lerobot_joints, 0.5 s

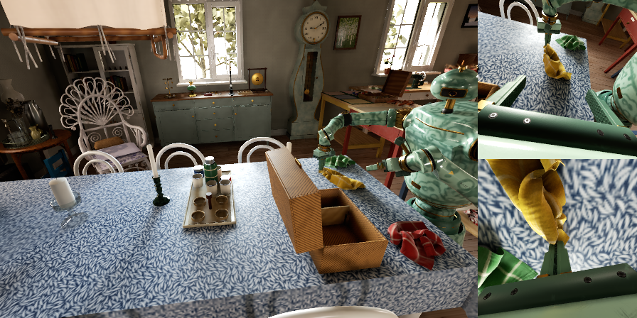R joints 97 39 -87 89 116 -105 -26, 586 -214 27, 0 0 -100, 95 32 0, 2. L joints 74 54 -39 109 143 -91 -14, 508 158 223, 1 -82 -57, -100 -1 -1, 110. Torso joints 181. Base. Camera 1157 922 683, -6 -90 -44, -100 9 -3
{"right_j1.pos": 96.6, "right_j2.pos": 38.9, "right_j3.pos": -86.8, "right_j4.pos": 88.7, "right_j5.pos": 115.7, "right_j6.pos": -105.3, "right_j7.pos": -25.7, "right_grip.pos": 2, "left_j1.pos": 74.4, "left_j2.pos": 54.4, "left_j3.pos": -38.8, "left_j4.pos": 108.9, "left_j5.pos": 143.2, "left_j6.pos": -91.0, "left_j7.pos": -13.9, "left_grip.pos": 100, "t1.pos": 180.9, "forward.pos": 0.0, "left.pos": 0.0, "turn_left.pos": 0.0}

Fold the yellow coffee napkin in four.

{"right_j1.pos": 102.2, "right_j2.pos": 39.7, "right_j3.pos": -87.0, "right_j4.pos": 93.7, "right_j5.pos": 120.6, "right_j6.pos": -108.7, "right_j7.pos": -19.0, "right_grip.pos": 4, "left_j1.pos": 74.3, "left_j2.pos": 54.4, "left_j3.pos": -38.8, "left_j4.pos": 108.9, "left_j5.pos": 143.2, "left_j6.pos": -91.0, "left_j7.pos": -13.9, "left_grip.pos": 100, "t1.pos": 181.0, "forward.pos": 0.0, "left.pos": 0.1, "turn_left.pos": 0.0}
